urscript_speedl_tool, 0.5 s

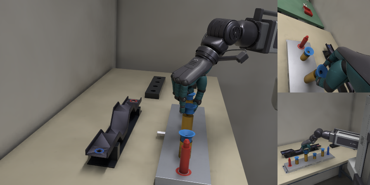R 141 272 703, -3 100 -1, -85 -3 -53, 9, tips 16 25 121, 16 64 122, 7 33 70, -8 29 64, -17 31 56. Base. Camera 1214, 1 32 95, 100 -4 0

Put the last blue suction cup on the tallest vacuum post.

speedl(in_tool([0.000, -0.001, 0.013, 0.00, 0.00, 0.00]), a=5)
rq_move(255)
set_thumb([0.000, 0.000, 0.000])
set_index([0.000, 0.000, 0.000])
set_middle([0.000, 0.000, 0.000])
set_ring([0.000, 0.000, 0.000])
set_little([0.000, 0.000, 0.000])
set_base([0.000, 0.000, 0.000])
